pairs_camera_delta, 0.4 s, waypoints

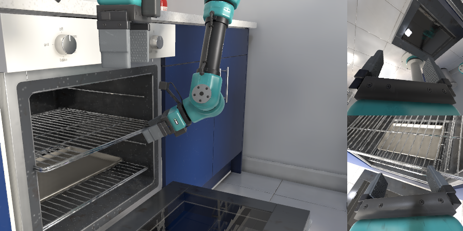R -65 44 954, -88 45 18, 8 -24 97, 94. L -69 -88 484, 0 97 24, 16 -23 96, 94. Camera 435, 0 -97 -24

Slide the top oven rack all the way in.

R: position x=-28 y=-4 z=+17 grip=+1 | L: position x=+0 y=+0 z=+0
